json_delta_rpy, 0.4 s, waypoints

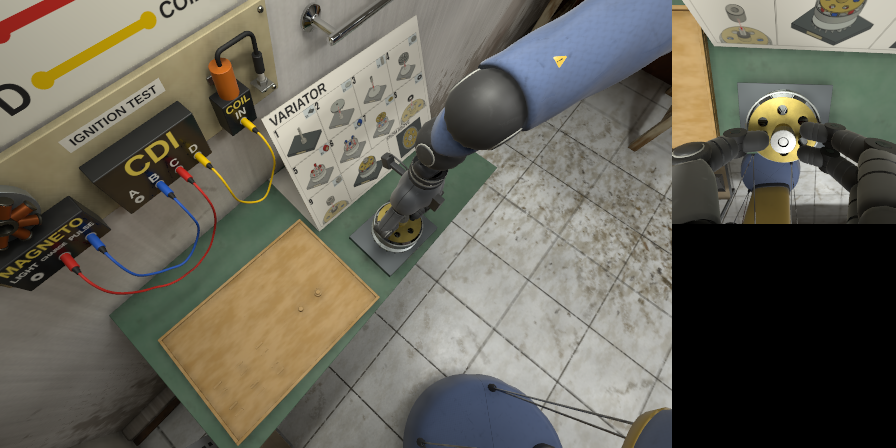R 703 -190 92, 0 1 -100, -14 -99 -1, 33, tips 0 -29 158, 15 27 160, -15 27 160. Base. Camera 643 140 750, 22 -32 -92, -77 -64 4

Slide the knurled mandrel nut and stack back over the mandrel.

{"arm": {"position": {"x": 0.2, "y": 1.0, "z": 0.0}, "rotation": {"roll": 0.0, "pitch": 0.0, "yaw": -0.2}, "grip": 0.20, "thumb": {"thumb_x": 0.0, "thumb_y": 3.0, "thumb_z": 0.0}, "index": {"index_x": 0.0, "index_y": -2.6, "index_z": -0.1}, "middle": {"middle_x": 0.0, "middle_y": -2.5, "middle_z": 0.0}}, "base": {"forward": 0.1, "left": 0.1, "turn_left": 0.0}}
